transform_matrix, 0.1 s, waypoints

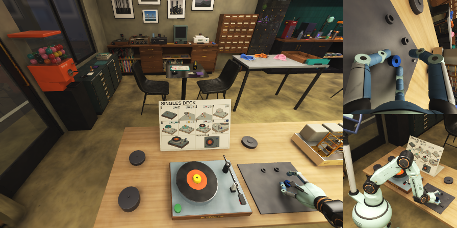R 340 -368 35, 80 -12 -58, 16 -90 41, 46, tips 0 -31 146, 27 16 146, -27 15 146. Base. Camera 59 205 681, 79 -5 -61, -6 -100 0
matrix: 0.574 0.163 0.803 0.340 0.422 -0.899 -0.119 -0.368 0.702 0.407 -0.584 0.035; gripper: 0.046; thumb: 0.000 -0.031 0.146; index: 0.027 0.016 0.146; middle: -0.027 0.015 0.146
base: 0.000 0.000 0.000

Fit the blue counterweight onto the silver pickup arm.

matrix: 0.581 0.168 0.796 0.341 0.420 -0.900 -0.116 -0.368 0.697 0.402 -0.593 0.031; gripper: 0.044; thumb: 0.000 -0.028 0.147; index: 0.025 0.014 0.147; middle: -0.025 0.015 0.147
